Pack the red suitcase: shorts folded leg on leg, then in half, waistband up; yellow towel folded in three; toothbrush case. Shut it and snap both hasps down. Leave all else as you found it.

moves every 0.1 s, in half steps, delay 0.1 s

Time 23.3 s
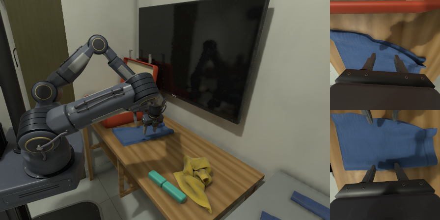C523 R485638481481594528584501555054e484548395 L468638509505600493584500555053e414522496

hold
L499500498500500500500
R497500499
hold
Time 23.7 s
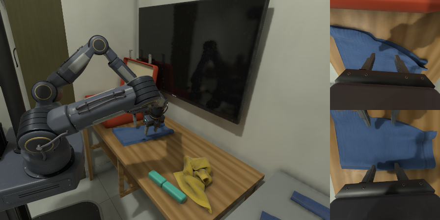C523 R486638482480594528582500557054e484549396 L468639508505600493582500557056e414522496

L498498501
hold
hold
hold
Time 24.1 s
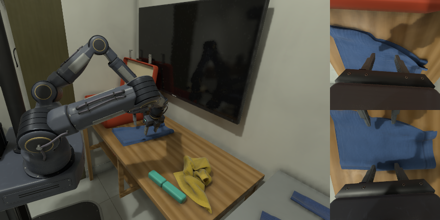C523 R486638482480594528582500557054e484549396 L468639508505600493582500557056e414522496

hold
hold
R498498501
hold
R497498499
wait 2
R499502498 L499502498
R498506501 L499506498
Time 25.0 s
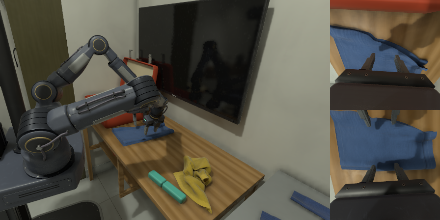C523 R486638482480594528582500557054e484549396 L468639508505600493582500557056e414522496

R498512501e507520503 L499512498
R498518501e506520506 L498518501
R498524501e504518510 L498522501
R496524505e502518511 L500524500
